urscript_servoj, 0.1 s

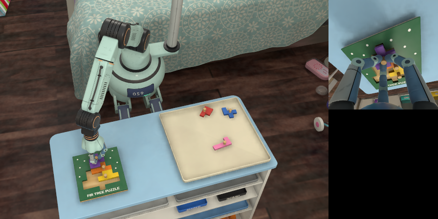R joints 33 33 91 10 45 -79, 452 -295 49, 3 -1 -100, 77 64 2, 7, tips 0 -11 145, 11 6 146, -10 6 146. Torso joints 117. Base. Camera 1436 -276 1453, -63 18 -75, 27 96 1
servoj([0.5691, 0.5687, 1.5801, 0.1768, 0.7877, -1.3771])
rq_move(242)
set_thumb([0.000, -0.011, 0.145])
set_index([0.011, 0.006, 0.146])
set_middle([-0.010, 0.006, 0.146])
set_torso([0.117])
set_base([0.000, 0.000, 0.0000])

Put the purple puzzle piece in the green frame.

servoj([0.5678, 0.5778, 1.5814, 0.1783, 0.7766, -1.3787])
rq_move(255)
set_thumb([0.000, 0.002, 0.137])
set_index([-0.008, -0.005, 0.133])
set_middle([0.011, -0.005, 0.133])
